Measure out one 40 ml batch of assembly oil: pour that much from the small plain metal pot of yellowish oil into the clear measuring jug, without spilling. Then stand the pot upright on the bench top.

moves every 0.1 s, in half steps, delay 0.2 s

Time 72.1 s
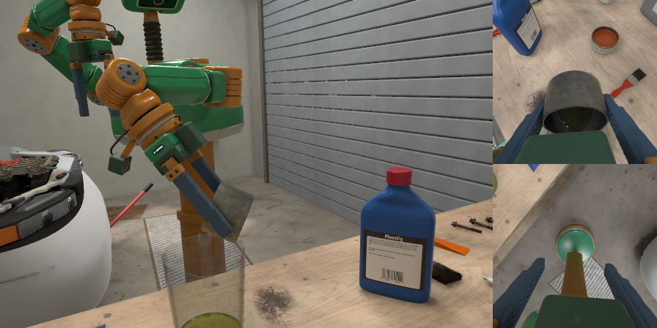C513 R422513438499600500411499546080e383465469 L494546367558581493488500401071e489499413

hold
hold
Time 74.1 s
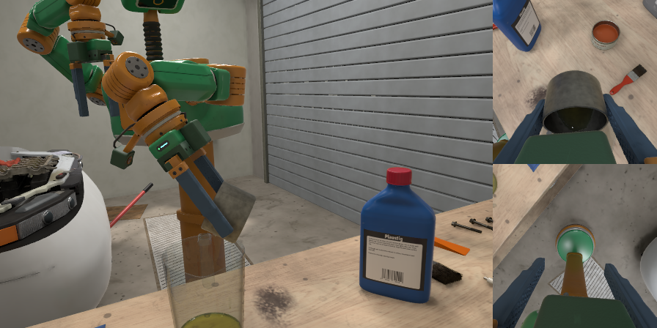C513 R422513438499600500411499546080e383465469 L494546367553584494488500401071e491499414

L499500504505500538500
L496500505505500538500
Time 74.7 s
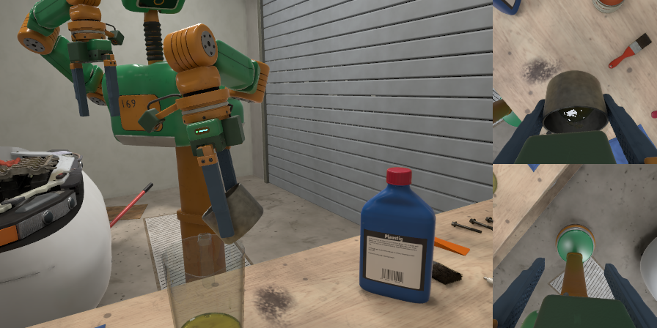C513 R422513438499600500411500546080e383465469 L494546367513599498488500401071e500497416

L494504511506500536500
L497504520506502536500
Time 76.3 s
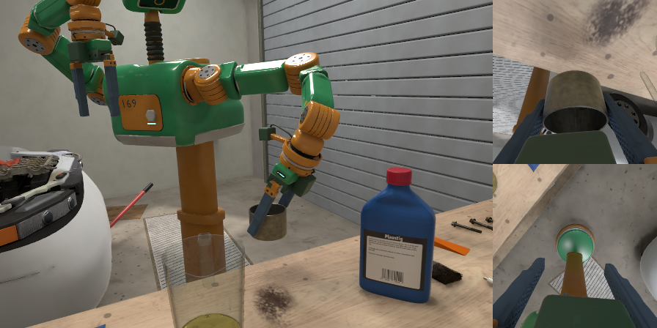C513 R422513439499600500411499546080e383465469 L507569415462587530438500421071e530495444

L501556513499516497500
L500540506499510497500
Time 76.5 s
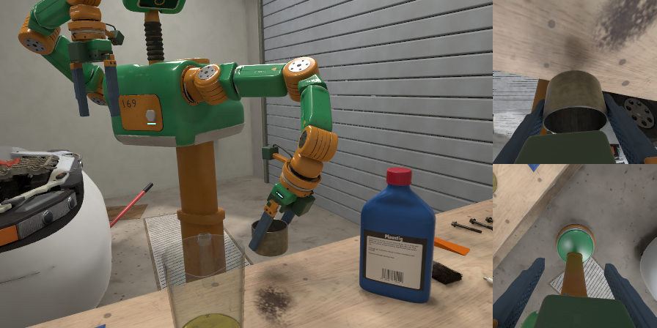C513 R422513438499600500411499546080e383465469 L507579418464587533432500427071e529498442

L499532504498506499500
L499524504
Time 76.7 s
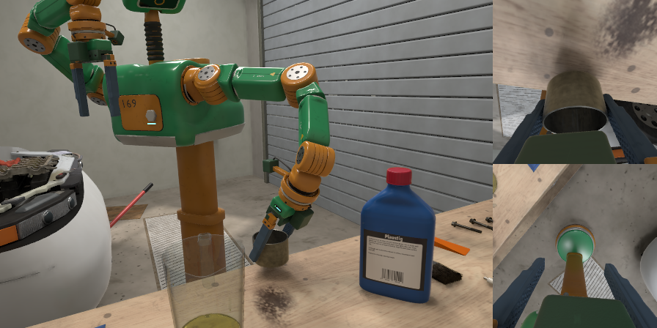C513 R422513438499600500411499546080e383465469 L508584419466587535428500431071e528501440

L500518504
L501514503
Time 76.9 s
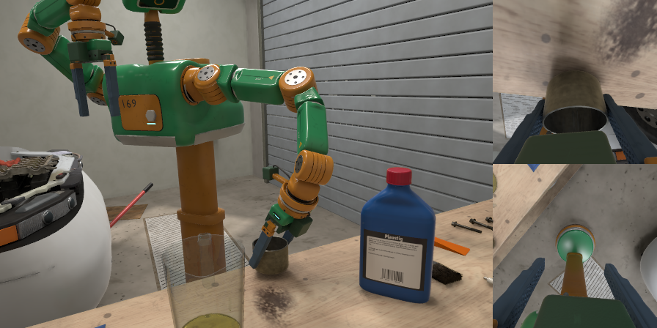C513 R422513439499600500411499546080e383465469 L508587419467588535427500432071e527503438

L499510502
hold
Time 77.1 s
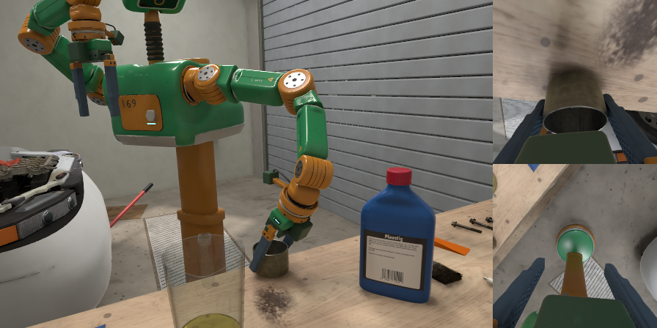C513 R422513438499600500411499546080e383465469 L508589419467588535427500432071e526504438

hold
hold
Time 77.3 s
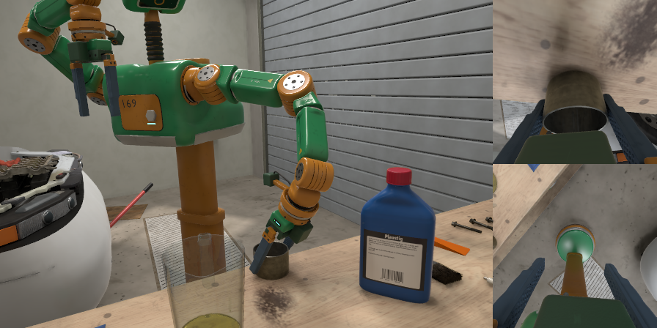C513 R422513439499600500411500546080e383465469 L508590419467587536427500432071e526505437

hold
L499504502500500500510
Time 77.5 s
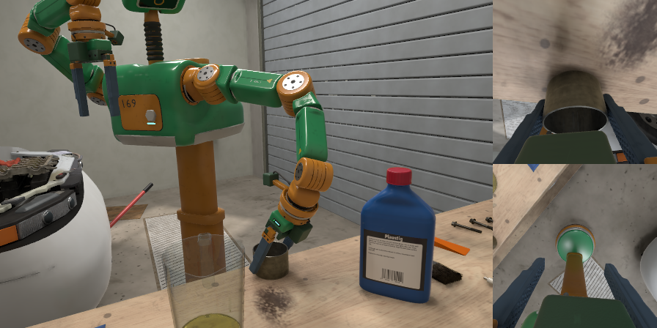C513 R422513439499600500411500546080e383465469 L508590419467587536427500432071e526505437

hold
hold
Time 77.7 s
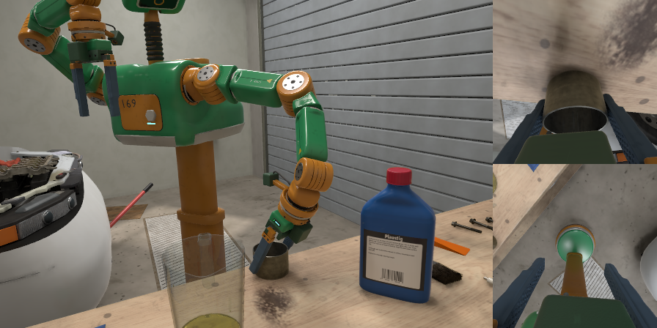C513 R422513439499600500411499546080e383465469 L508590419467587536427500432071e526505437

hold
L502490501
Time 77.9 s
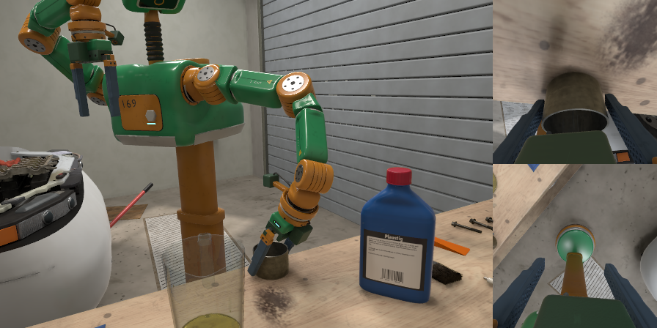C513 R422513438499600500411499546080e383466469 L508591419467587536427500432080e525506437

L505474498
L509458493
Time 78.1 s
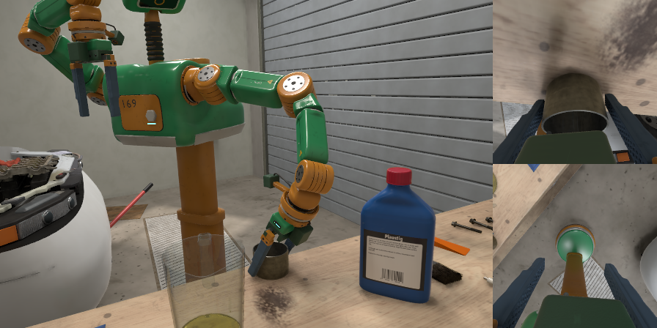C513 R422513438499600500411499546080e383465469 L508591419467587536427500432080e525506437

L513442488
L517430483
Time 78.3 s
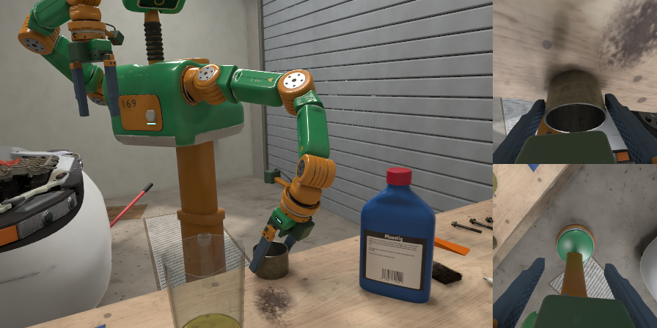C513 R422513439499600500411499546080e383465469 L509587418467587536427500432080e526505437

L520420480
L518426481500500500500
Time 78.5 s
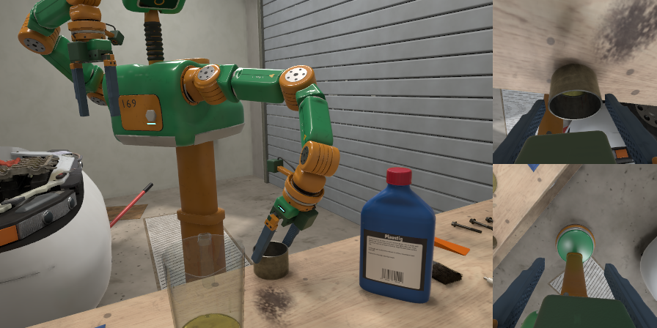C513 R422513439499600500411499546080e383465469 L510581416467588535427500432080e527502438

L513440488
L508460495
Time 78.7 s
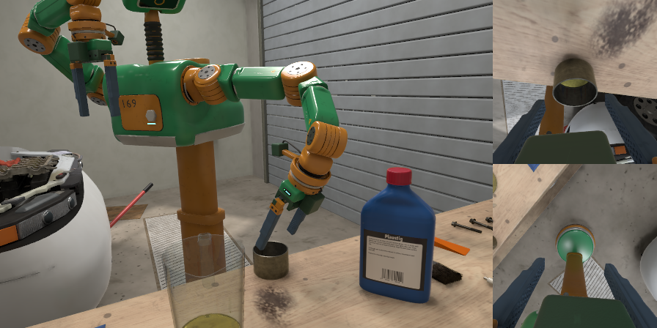C513 R422513438499600500411499546080e383465469 L513572414467588535427500432080e528500439

L503482499
hold
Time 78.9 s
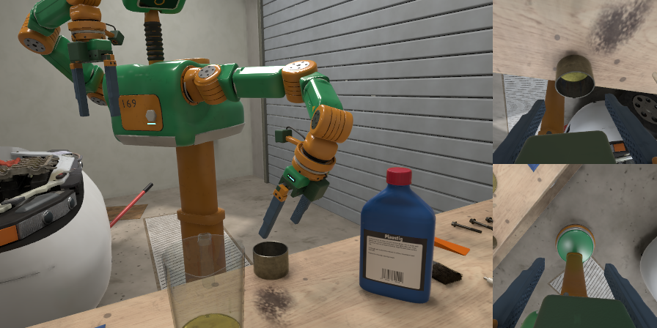C513 R422513439499600500411499546080e383465469 L514567412467588535427500432080e528499440

hold
hold
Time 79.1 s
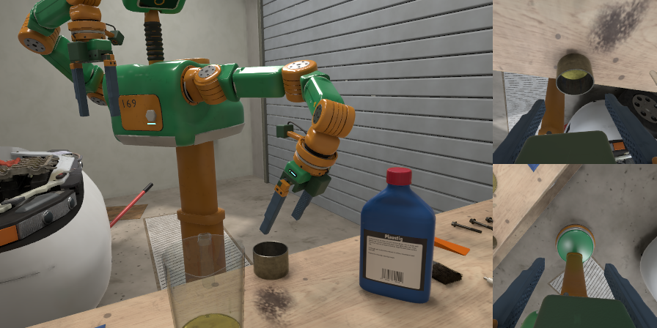C513 R422513439499600500411499546080e383465469 L514566412467587535427500432080e528499440

L499498504
hold
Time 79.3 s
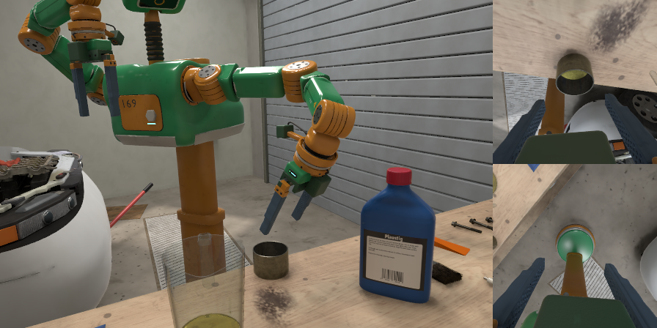C513 R422513438499600500411499546080e383465469 L514566412467587535427500432080e528499440

L497498501
hold
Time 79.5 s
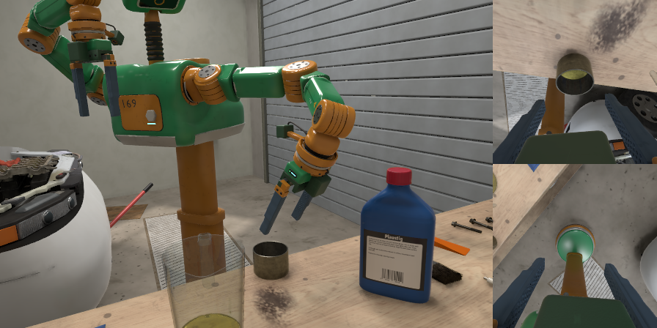C513 R422513438499600500411499546080e383465469 L514566412467587536427500432080e528499440

hold
hold
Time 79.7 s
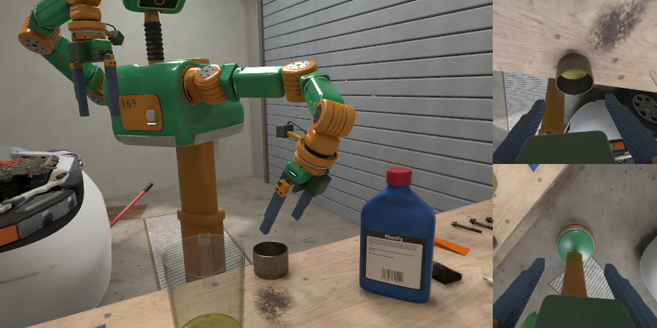C513 R422513439499600500411499546080e383465469 L514566412467587535427500432080e528499440

hold
hold
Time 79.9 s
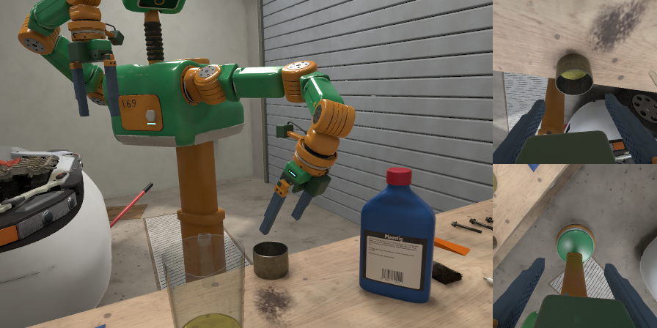C513 R422513438499600500411499546080e383465469 L514566412467587536427500432080e528499439

hold
hold
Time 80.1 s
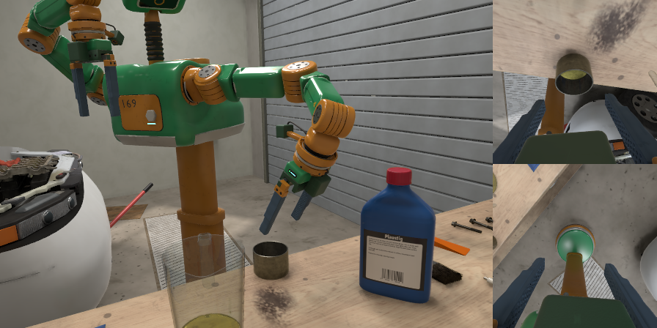C513 R422513438499600500411499546080e383465469 L514566412467587536427500432080e528499439

hold
hold
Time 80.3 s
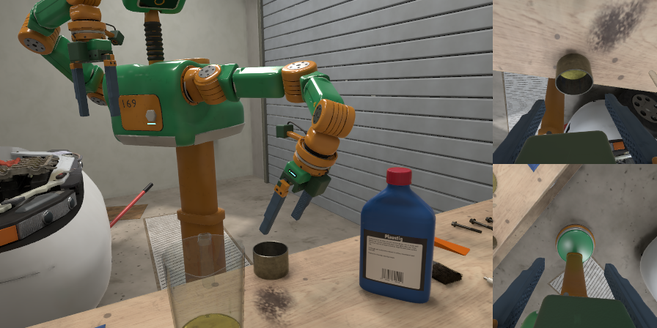C513 R422513439499600500411499546080e383465469 L514566412467587536427500432080e528499439

hold
hold
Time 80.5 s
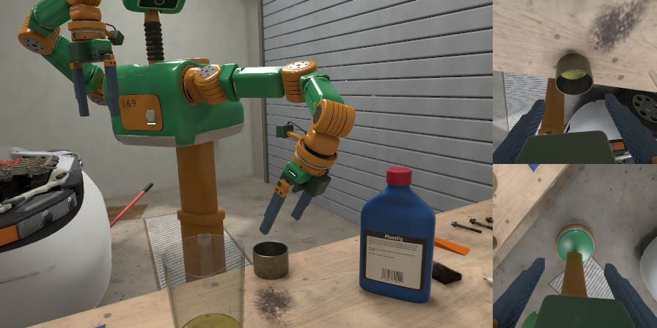C513 R422513438499600500411499546080e383465469 L514566412467587536427500432080e528499439

hold
hold
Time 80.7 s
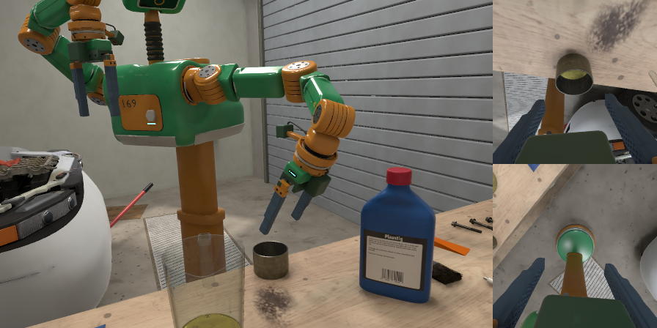C513 R422513438499600500411499546080e383465469 L514566412467587536427500432080e528499439

hold
hold
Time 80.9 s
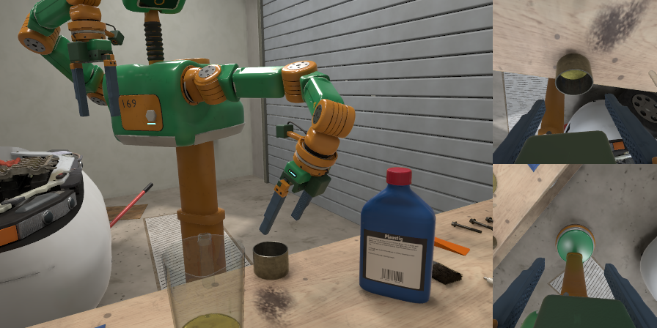C513 R422513439499600500411499546080e383465469 L514566412467587536427500432080e528499439

hold
hold
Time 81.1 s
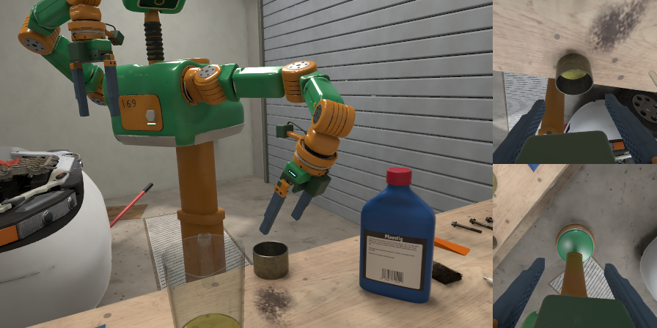C513 R422513439499600500411499546080e383465469 L514566412467587536427500432080e528499439

done
